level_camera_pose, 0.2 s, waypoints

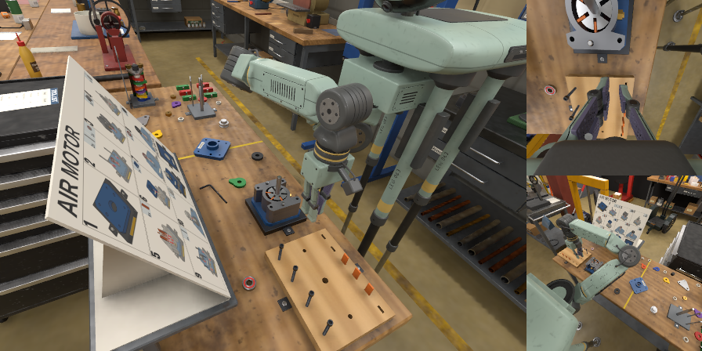R 146 434 417, 0 100 1, 89 0 46, 16. Base. Camera 524, 4 64 77, 100 -7 0
R536609354500600501589500546016 B500500500

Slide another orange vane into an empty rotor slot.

R546611344500600500589500545016
